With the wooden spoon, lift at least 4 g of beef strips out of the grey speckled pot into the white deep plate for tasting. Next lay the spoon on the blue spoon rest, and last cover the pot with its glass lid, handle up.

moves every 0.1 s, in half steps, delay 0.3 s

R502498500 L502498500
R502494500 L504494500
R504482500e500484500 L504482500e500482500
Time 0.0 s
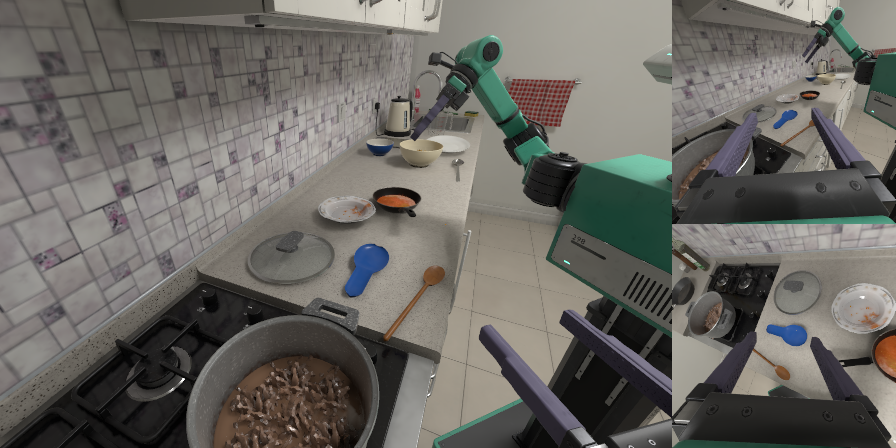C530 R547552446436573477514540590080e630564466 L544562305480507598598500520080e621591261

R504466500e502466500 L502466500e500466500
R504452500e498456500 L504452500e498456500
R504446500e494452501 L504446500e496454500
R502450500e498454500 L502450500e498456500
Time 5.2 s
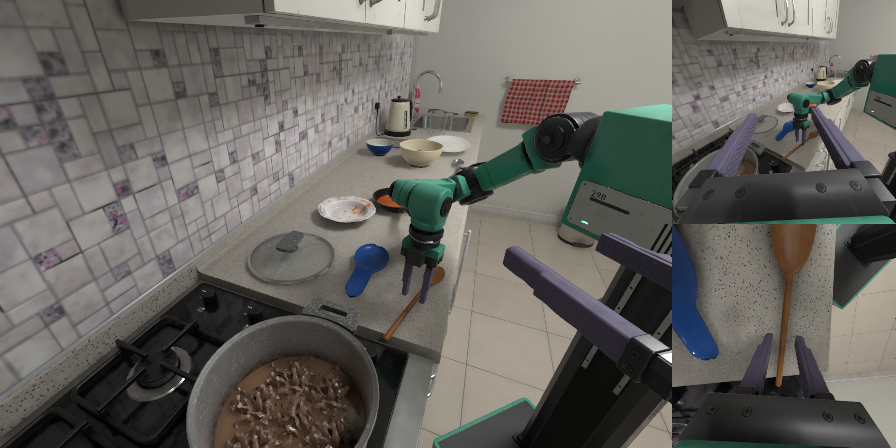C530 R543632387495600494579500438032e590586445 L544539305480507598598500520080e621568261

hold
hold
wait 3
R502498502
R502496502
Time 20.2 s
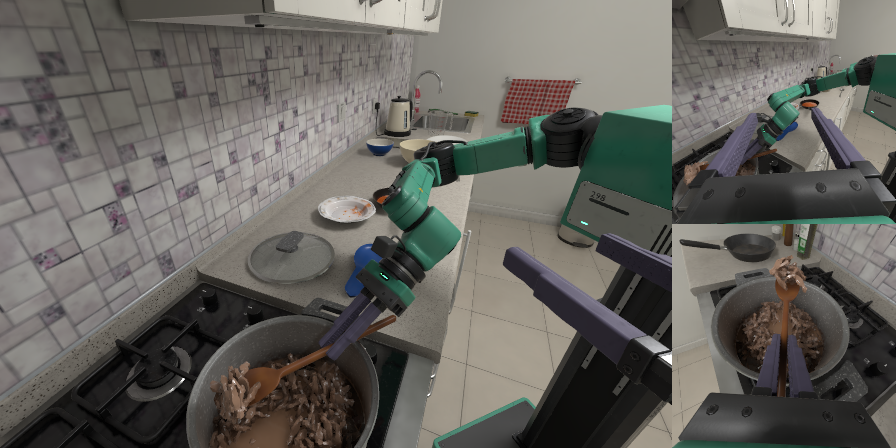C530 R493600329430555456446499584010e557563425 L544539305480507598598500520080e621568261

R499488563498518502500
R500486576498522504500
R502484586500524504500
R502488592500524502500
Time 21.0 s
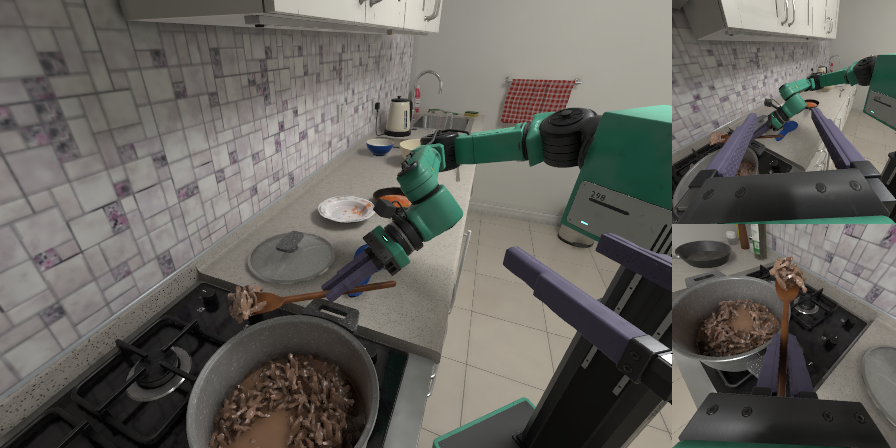C530 R493595358418552476471499596010e565559442 L544539305480507598598500520080e621568261

R510504593500528502500
R512508593500528502500
R516512593500530502500
R518516593500530500500
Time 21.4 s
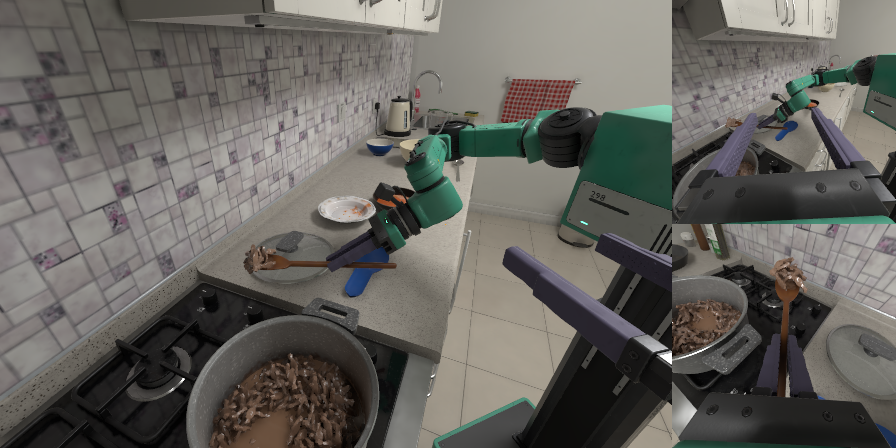C530 R495596381414551495494499600010e571555451 L544539305480507598598500520080e621568261

R520518590500530500500
R522520588500530500500
R526520588500530498500
R528520589502530498500
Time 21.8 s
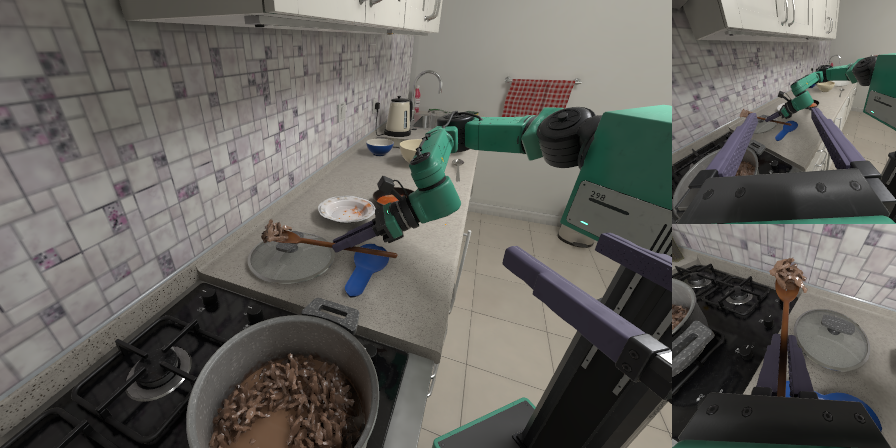C530 R498600401415550514516500599010e578551457 L544539305480507598598500520080e621568261

R530520587502532498500
R534522585500532500500
R536524585498530498500
R538522584498530498500
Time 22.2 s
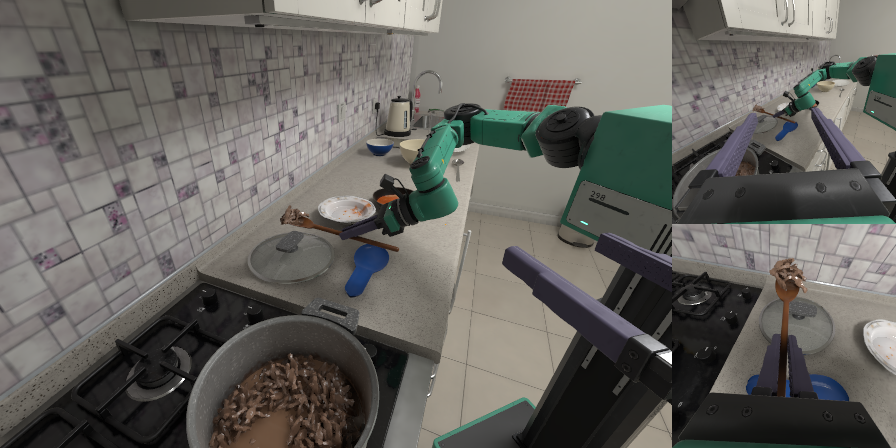C530 R504605420421552533539499592010e583548460 L544539306480507598598500520080e621568261

R541524582500532496500
R543526580500530496500
R543526578499530494500
R544526572499528492500
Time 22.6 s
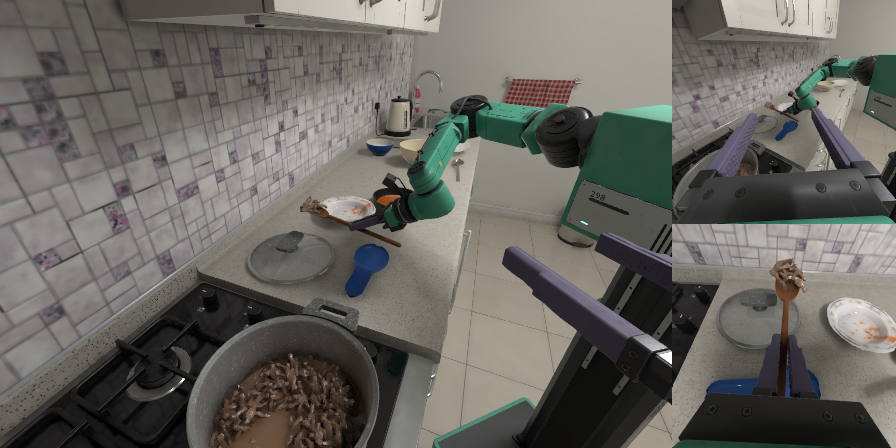C530 R511610437430553548556500583010e587543462 L544539306480507598598500520080e621568261

R544526568499528490500
R543526564499526490500
R543526558501524488500
R540522550501520488500
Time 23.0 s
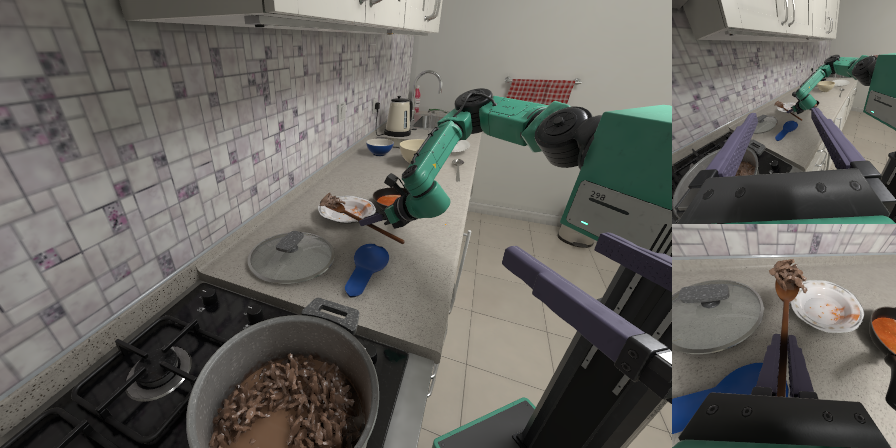C530 R520616453445557561573497569010e590540464 L544539306480507598598500520080e621568261

R533520543503516488500
R528516535503514490500
R525514527501512492500
R516506516499508494500
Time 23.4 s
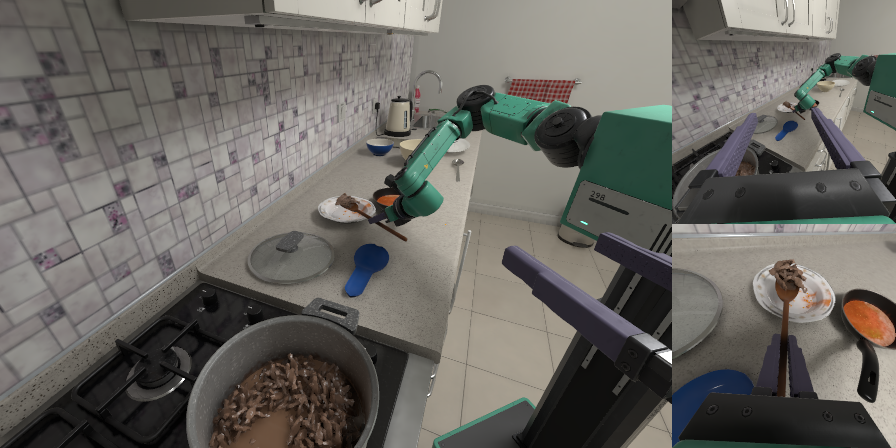C530 R528622465462562569582488556010e591539464 L544539306480507598598500520080e621568261

hold
hold
hold
hold
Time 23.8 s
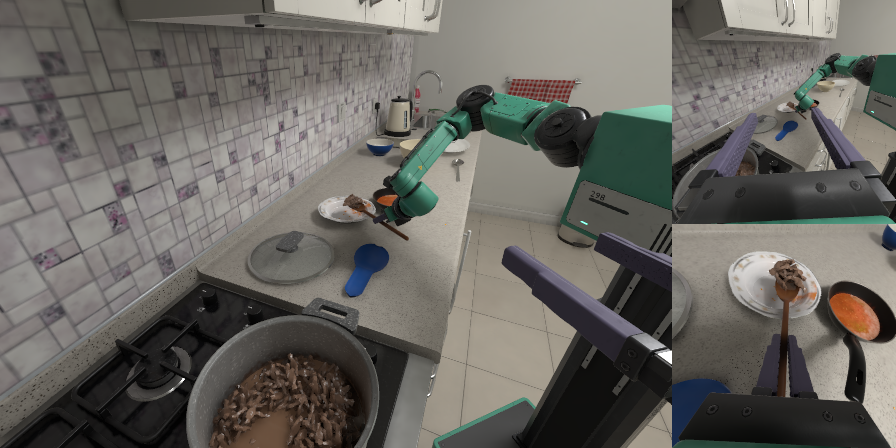C530 R531624468468563571584485552010e591539464 L544539306480507598598500520080e621568261

hold
R502498498
hold
hold
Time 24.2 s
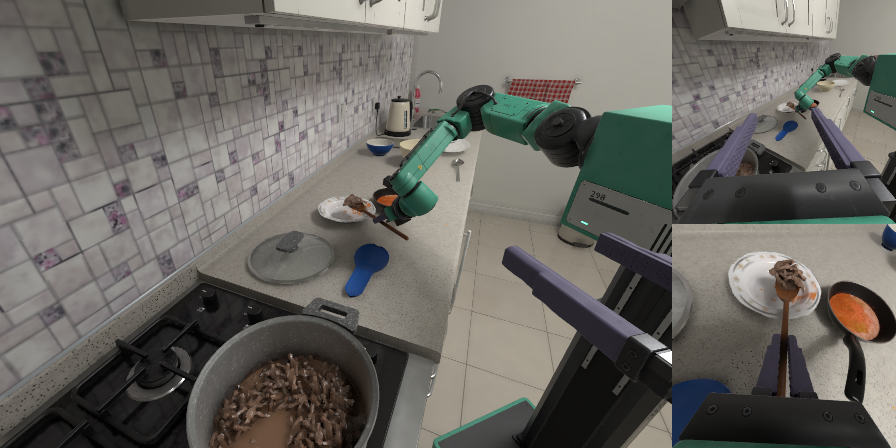C530 R531624468468563571584485552010e591539464 L544539306480507598598500520080e621568261

hold
R508494501507498487500
R513488505511498471500
R513484507513498458500
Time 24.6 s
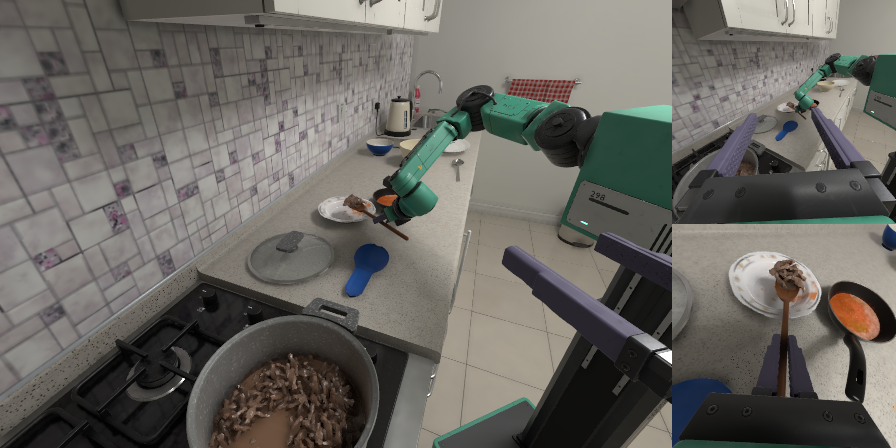C530 R531624468468563571584485552010e591539464 L544539306480507598598500520080e621568261

R515482506517496452500
R515480508519496450500
R515480506517496452500
R511482505517494456500
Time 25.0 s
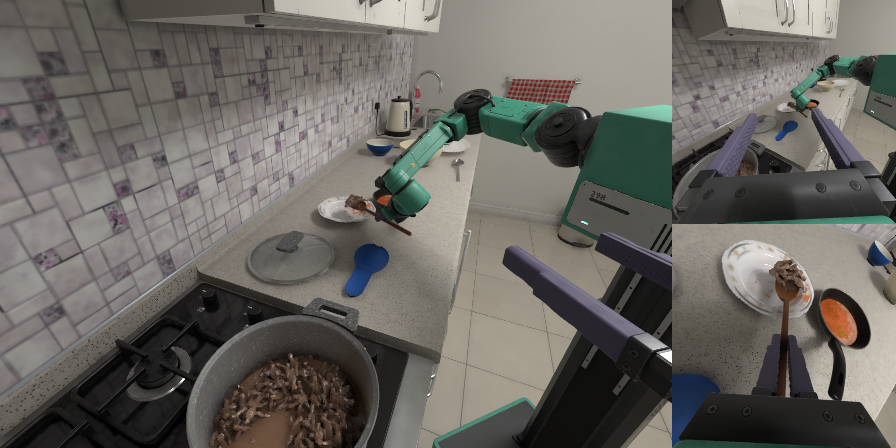C530 R534620469487562577572452550010e588543463 L544539306480507598598500520080e621568261

R507482505518492460500
R507484505516492462500
R504486504516492464500
R504488502515494468500e478518484
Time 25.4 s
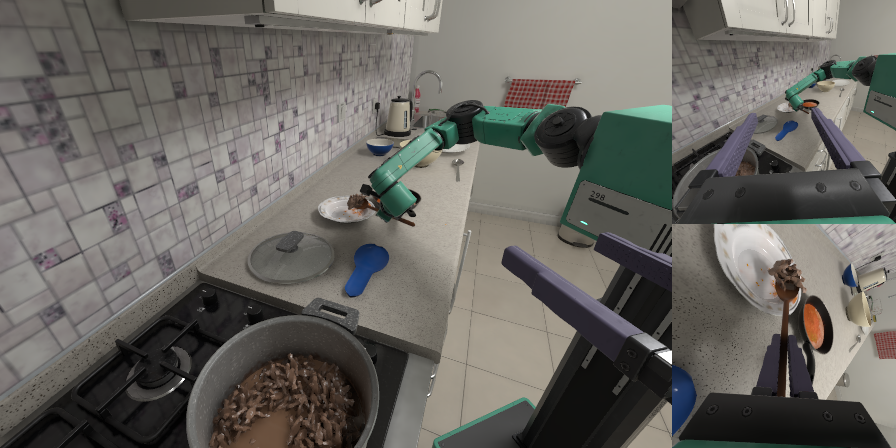C530 R535617471503553584549426545010e583549460 L544539306480507598598500520080e621568261

R504490500511494473500e478510484
R502490500509494475500e476500485
R502490500509494475500e470490481
R502488502509496477500e468482479
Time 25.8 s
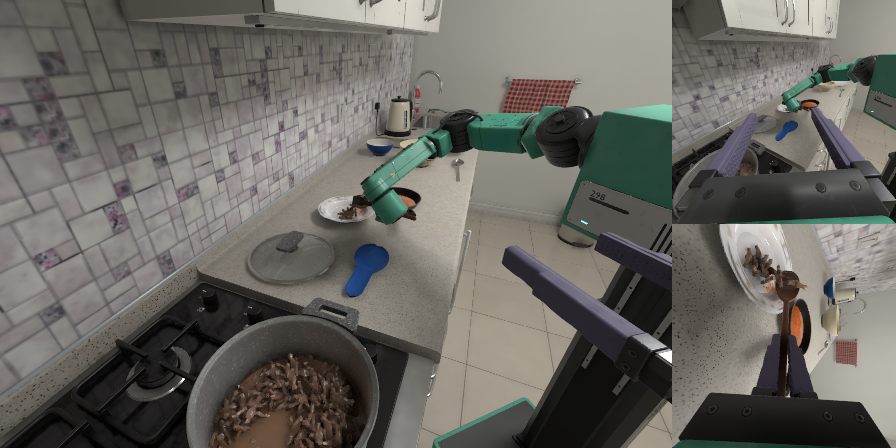C530 R536615471511543589528412539010e579552457 L544539306480507598598500520080e621568261

R502488502509496477500e467482477
R502488502509494477500e469482477
R502490504509496477500e473490477
R502492504506498485500e482494484
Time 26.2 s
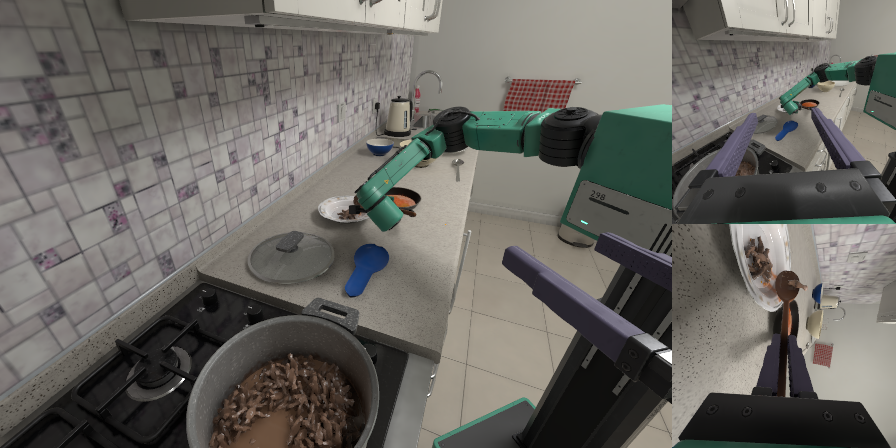C530 R535613471514534593509406533010e573549453 L544539306480507598598500520080e621568261

hold
R504498500
hold
hold
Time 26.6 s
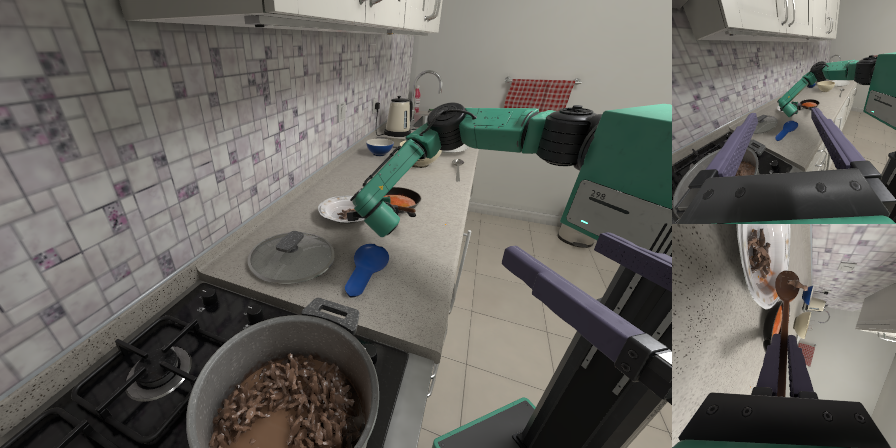C530 R535612472515530594500405530010e570547450 L544539306480507598598500520080e621568261

hold
R498490500504494485500
R494482501508488467500e480488482
R490478503509484457500e473480475
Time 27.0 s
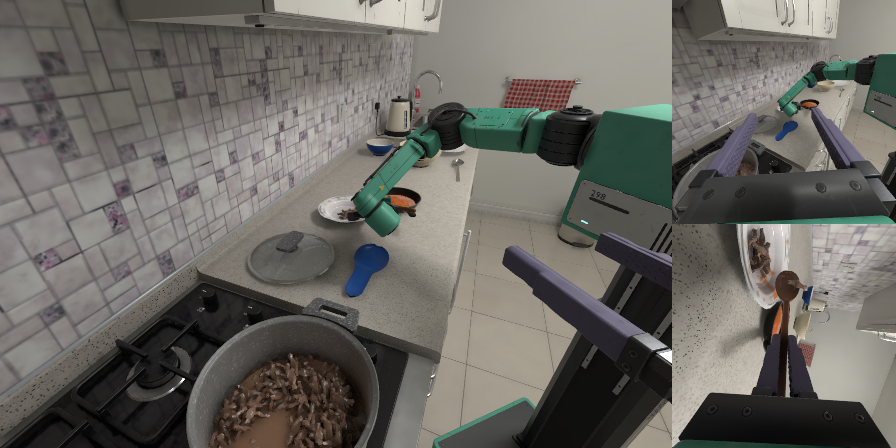C530 R535612472515529594499405530010e570547450 L544539306480507598598500520080e621568261

R488476503511482453500e475482475
R490474501513482452500e479486478
R490474501511482453500e482488480
R490478503509482455500e486488483
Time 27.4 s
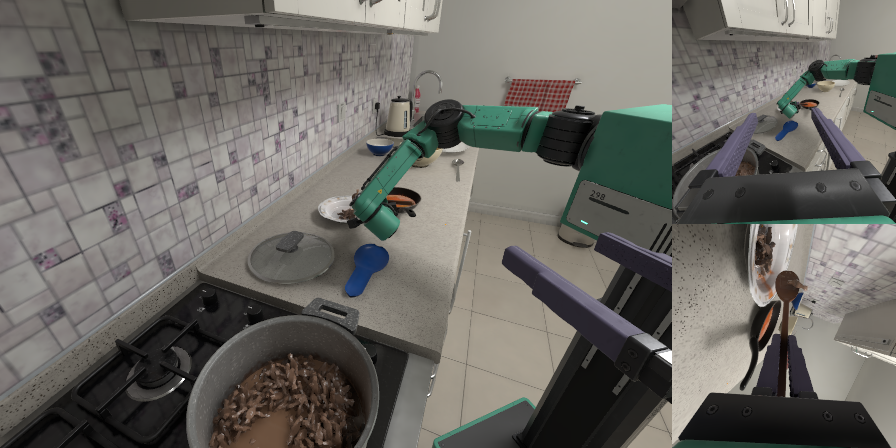C530 R533607473511517598464409520010e565545446 L544539305480507598598500520080e621568261

R492482503508486463500
R496488500506492479500
hold
hold
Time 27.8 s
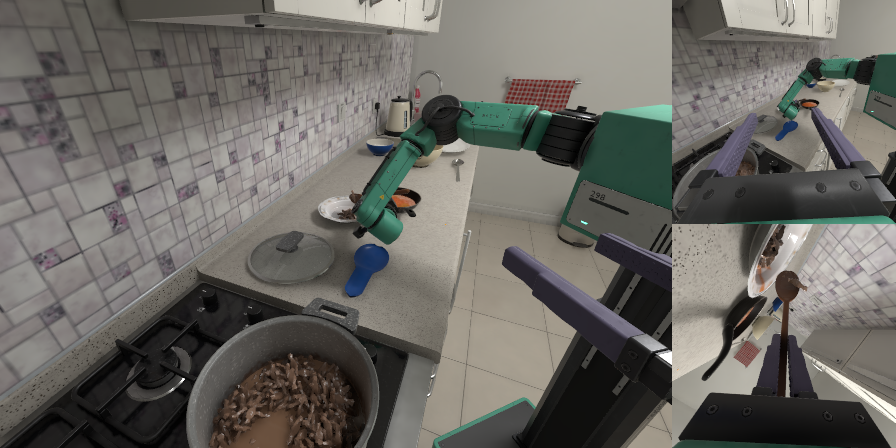C530 R530603473503508600437423508010e563542443 L544539305480507598598500520080e621568261

hold
hold
R504498500500500500500
hold
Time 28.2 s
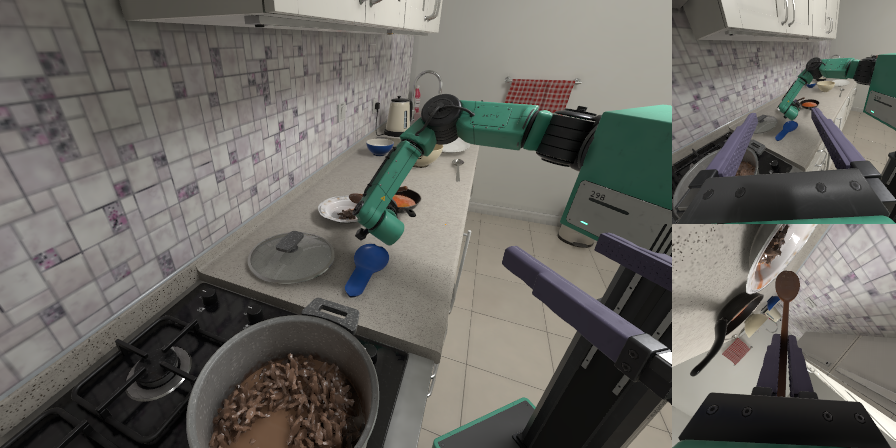C530 R530603473503508600436424508010e563542443 L544539306480507598598500520080e621568261

hold
R500500486500510514500e486502479
R499502470497520528500e478500464
R495504456494528537500e475500457
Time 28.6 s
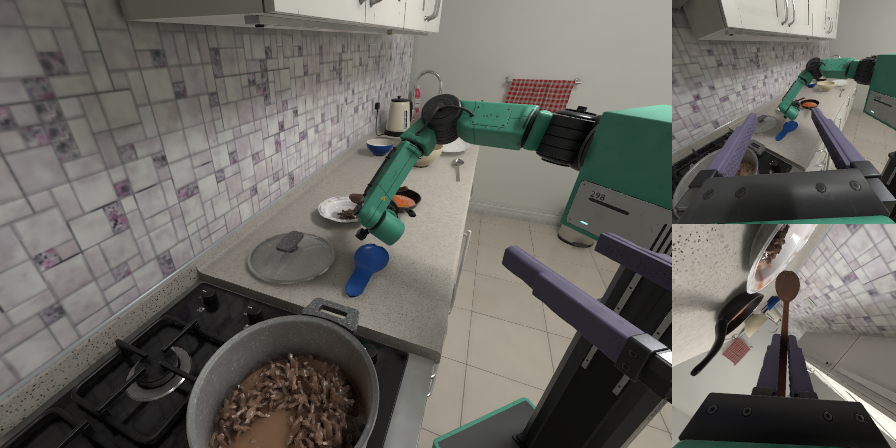C530 R530603473503508600436424508010e563542443 L544539306480507598598500520080e621568261

R494506448493532545500e477502454
R496510444492536551500e475506457
R496510442492538553500e479506460
R494510442492538551500e484506466
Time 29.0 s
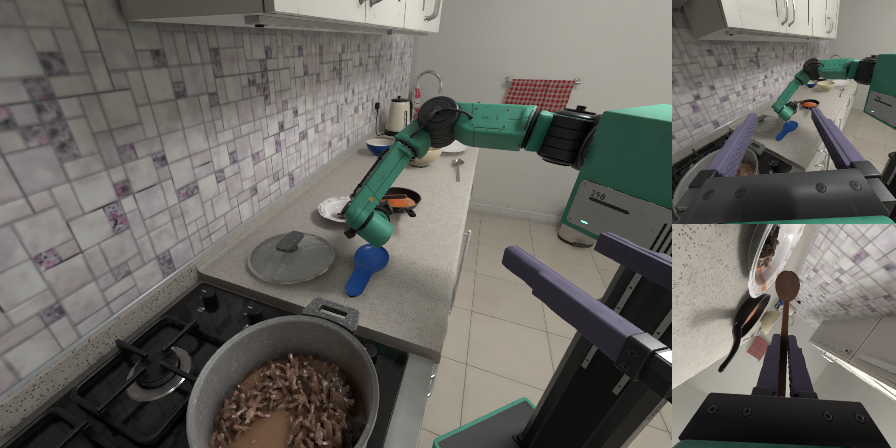C530 R529604464519514597461410521010e557542434 L544539305480507598598500520080e621568261

R493510440492538551500e489506473
R491510439492538553500
R491512441494538553500
R489512439496538553500
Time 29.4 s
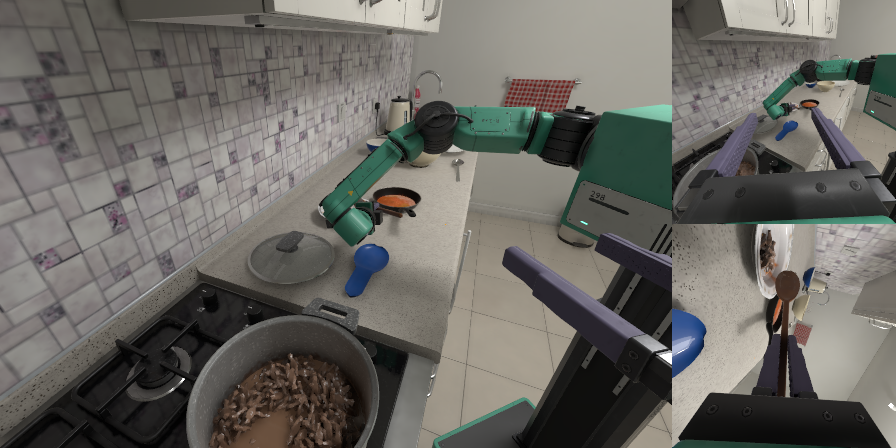C530 R527607451537532587506405532010e554543427 L544539305480507598598500520080e621568261

R487510439496538553500
R485510439500540552500
R483508438504540552500
R481508436508538551500
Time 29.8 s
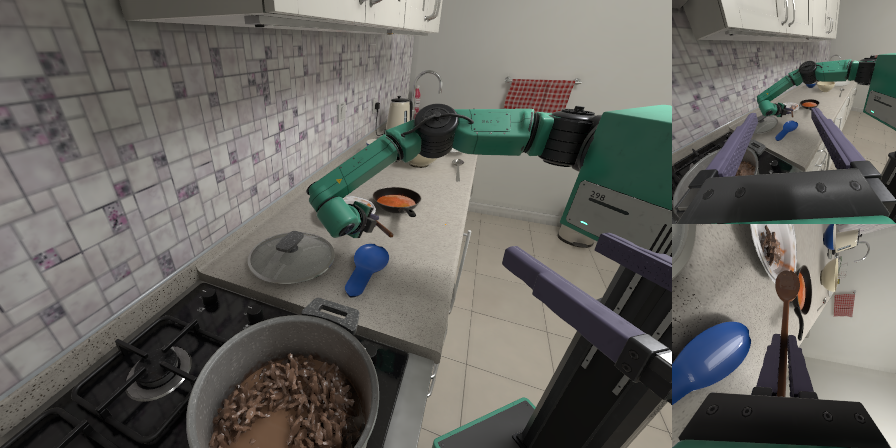C530 R524610438544552573551418527010e553544425 L544539305480507598598500520080e621568261

R481506436508540551500
R479506438510540551500
R479506438510540551500
R479508440510540551500
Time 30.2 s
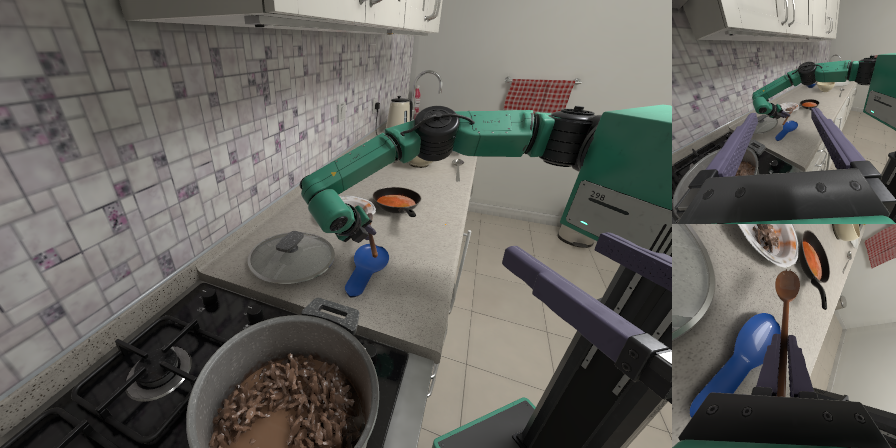C530 R519612423542566563583445503010e552544420 L544539305480507598598500520080e621568261

R479508440508540549500
R482514450507534544500
R485520459506526536500
R491524475504518522500
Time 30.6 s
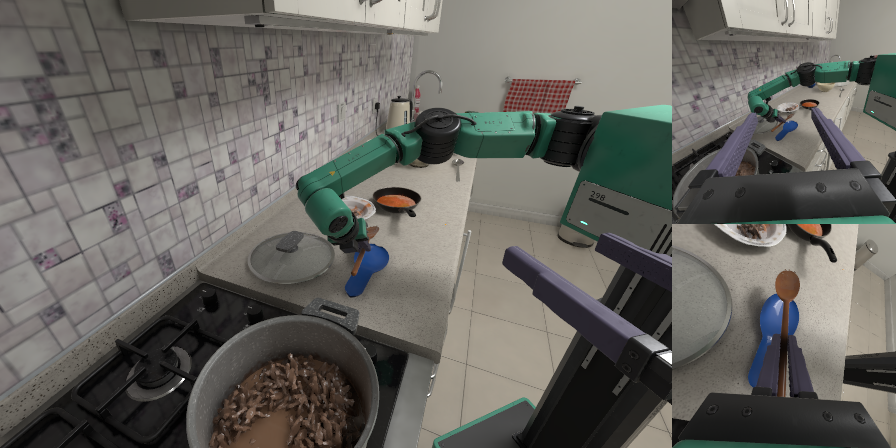C530 R514614408531577556594484470010e551544415 L544539305480507598598500520080e621568261

R496524486501510512500
R500516496501504506500
hold
hold
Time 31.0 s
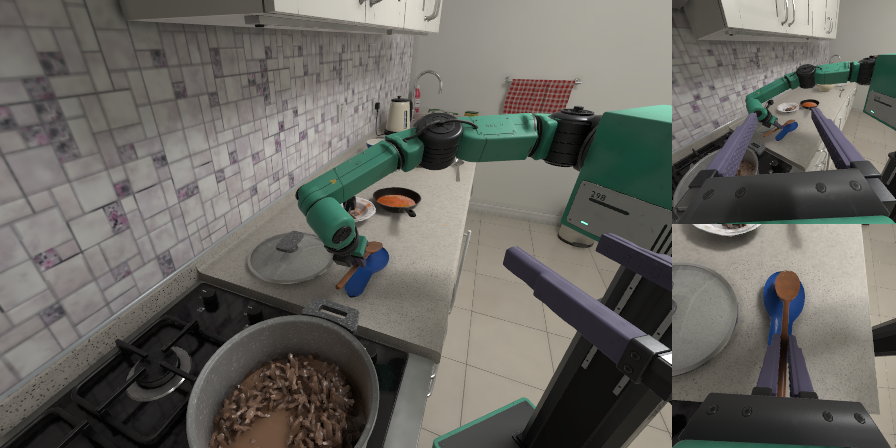C530 R511619403526580555591498459010e551547411 L544539305480507598598500520080e621568261

hold
hold
hold
R504498502
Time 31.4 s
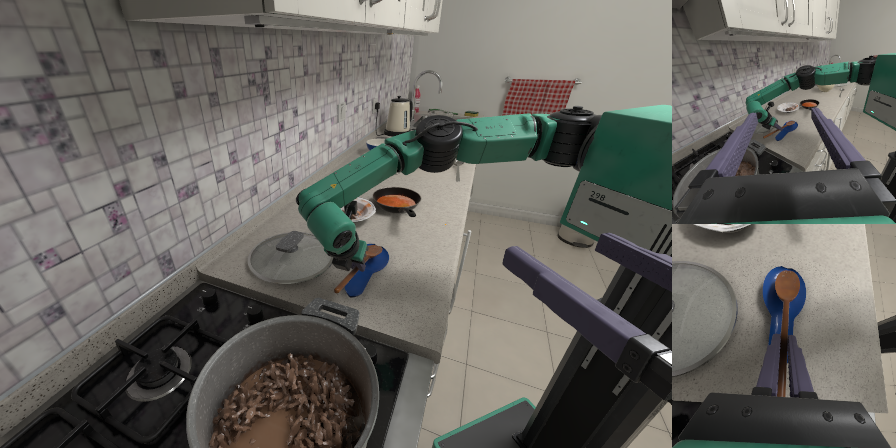C530 R511620403526580555591499459010e551547411 L544539305480507598598500520080e621568261

R504498504
hold
hold
hold
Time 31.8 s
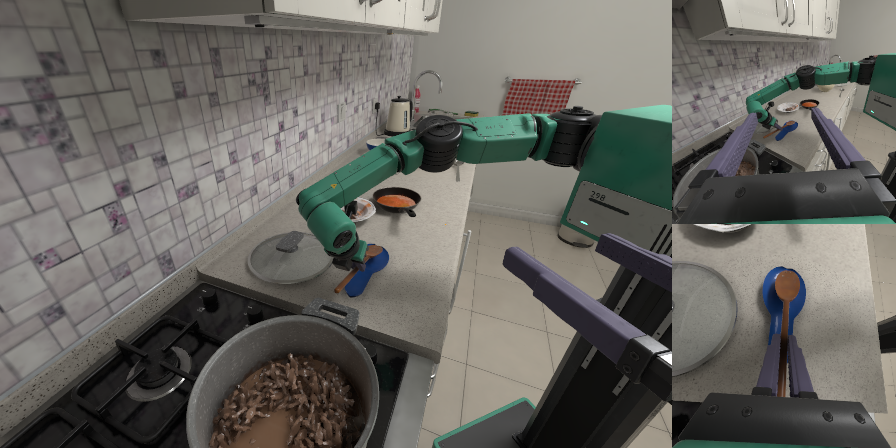C530 R511620403526580555591499459010e551547411 L544539305480507598598500520080e621568261

R502510500500500502500
R502522500
R502528500500502502500
R502530500
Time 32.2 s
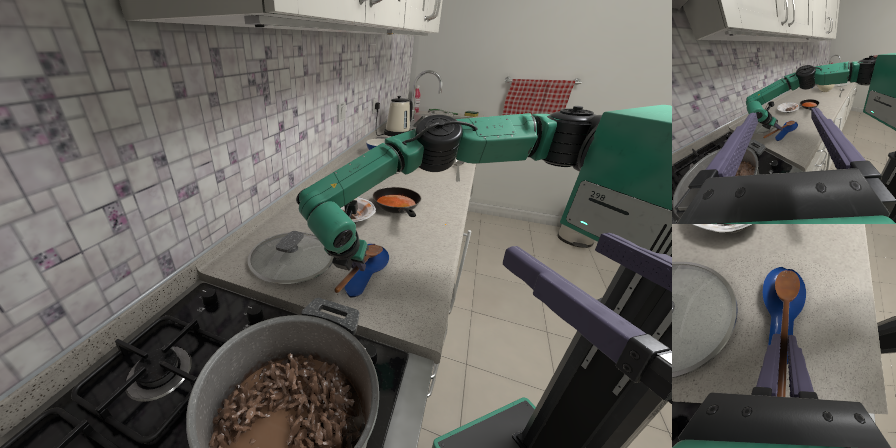C530 R511622403525580555591500459010e551547411 L544539305480507598598500520080e621568261

R502530500
R502528502
R502526502
R502522502498500502510
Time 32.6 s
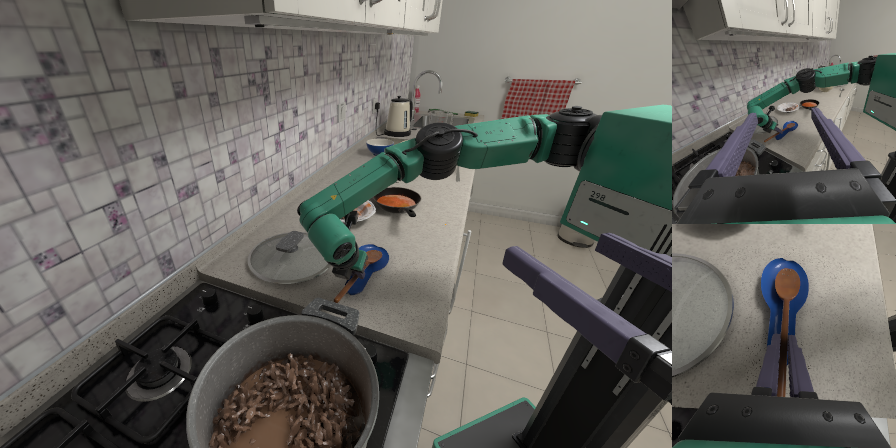C530 R511628403526579555591500458010e551551408 L544539305480507598598500520080e621568261

R502514502498500502509
hold
hold
hold
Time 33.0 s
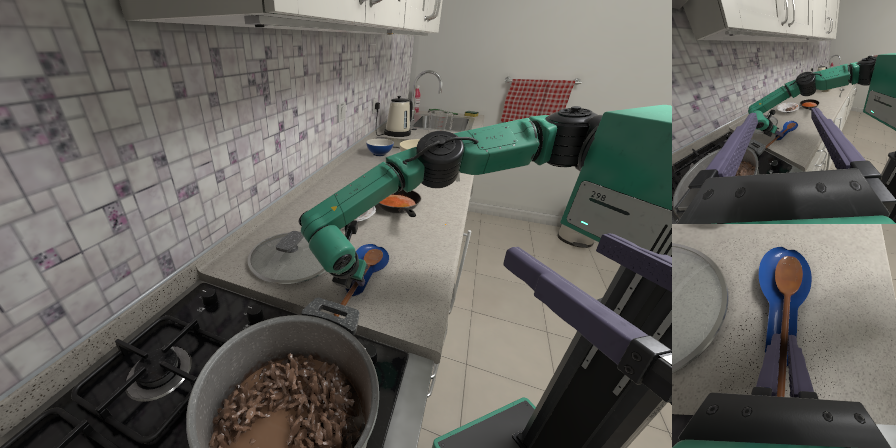C530 R511632403525579555591501458010e551554406 L544539305480507598598500520080e621568261

hold
R502484500498498500500
R500468500496498502503
R495460507491496507500
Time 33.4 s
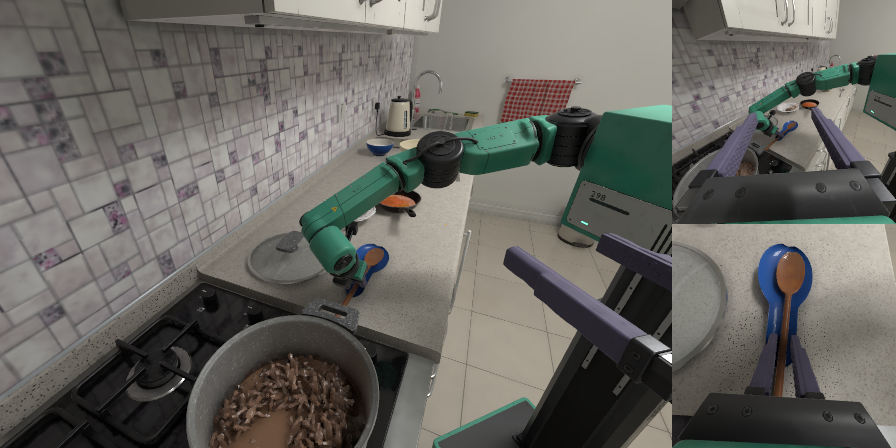C530 R511632403525580555591501458019e551554407 L544539305480507598598500520080e621568261

R489458513483492512500
R485464524472488519500
R477470533463482526500
R472474537455478531500
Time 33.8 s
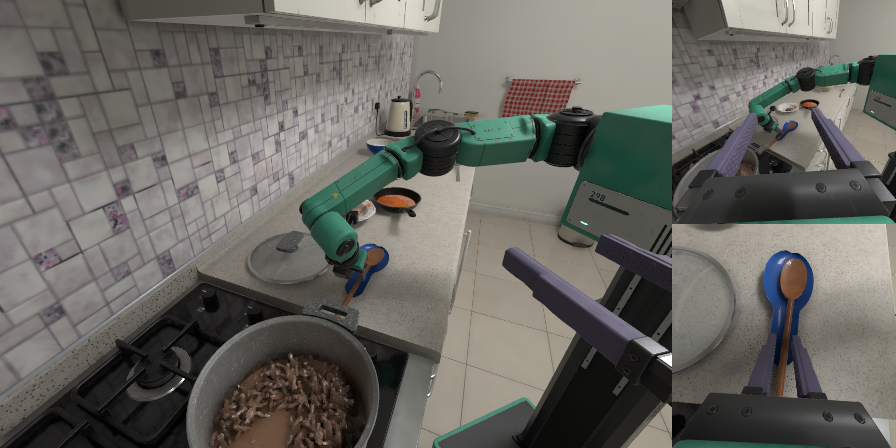C530 R509625404518585550592503461022e551547416 L544539305480507598598500520080e621568261

R468476540451476534500
R461478547458472537500
R452482556468470542500
R443490563481468544500
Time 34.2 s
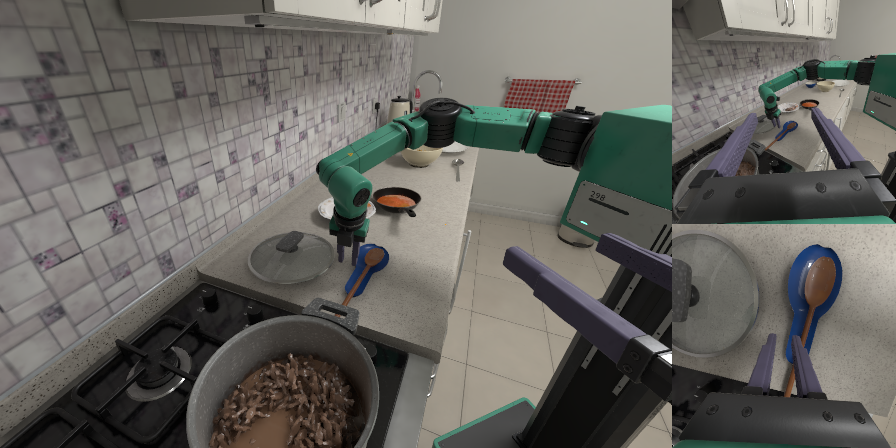C530 R503619412492598520596513474022e563542443 L544539305480507598598500520080e621568261

R439498567491468549500
R445500567498472555500
R459500563499478561500
R474498555499482564500
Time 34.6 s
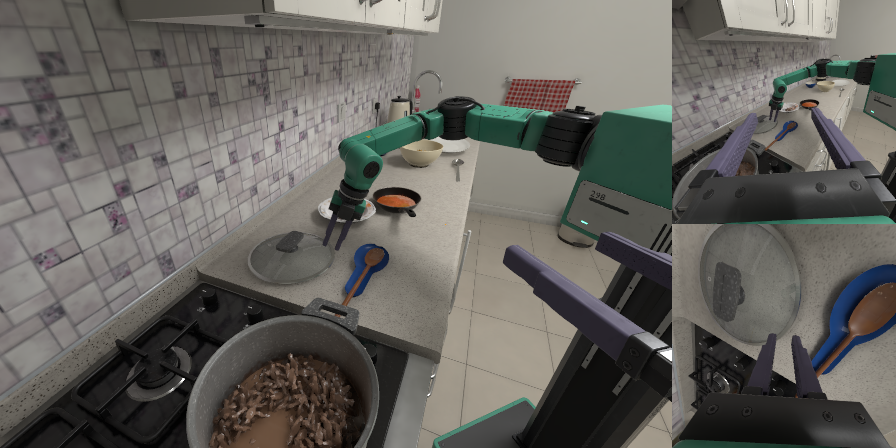C530 R489617427453588497588546495022e578544457 L544539306480507598598500520080e621568261

R485496548497486565500
R492496535496488557500e529510511 Le498500502
R495498527495490547500e512516503 Le498502502
R495498525497492543500e492510497
